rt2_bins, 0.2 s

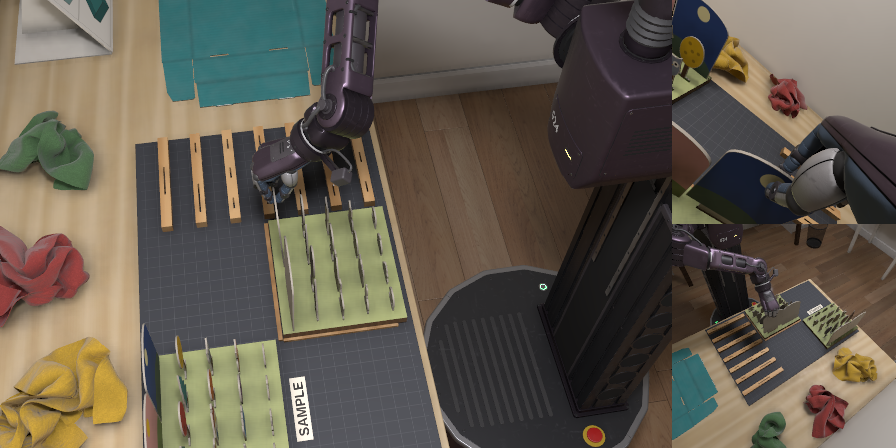R 546 -33 164, 7 0 -100, 99 -8 7, 0, tips 13 32 104, 14 43 105, 5 37 57, -8 35 51, -18 33 47. Base. Camera 571 720 1206, -9 -55 -83, -99 16 0

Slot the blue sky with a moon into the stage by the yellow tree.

0 128 128 127 128 128 128 255 128 128 128 128 128 128 128 128 128 128 128 128 128 128 128 128 128 128
